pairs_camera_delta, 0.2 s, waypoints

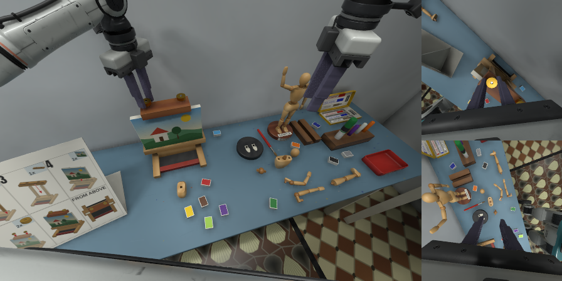R 264 -107 427, 0 63 77, -22 76 -62, 47. L -214 -130 535, 0 63 78, 41 -71 57, 30. Base. Camera 614, 0 -63 -78

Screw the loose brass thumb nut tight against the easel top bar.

R: position x=+0 y=+0 z=+0 | L: rotation rx=+0.0 ry=+16.7 rz=+20.6 grip=-30 | base forward=+0 left=+0 turn_left=+0.0
